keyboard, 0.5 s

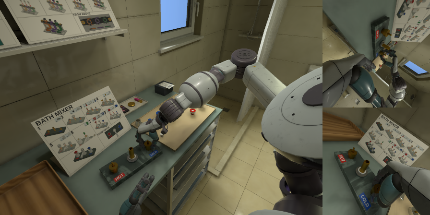R -78 636 600, 0 100 -2, -95 1 32, 28, tips 23 35 153, 34 79 155, 9 87 154. L -59 532 334, 51 -52 68, 4 -78 -63, 119, tips 21 14 152, 30 -130 154, 6 -130 154. Base. Camera 1504, -1 56 83, 100 1 0

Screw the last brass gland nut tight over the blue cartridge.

R> a3 w2 e57 x15
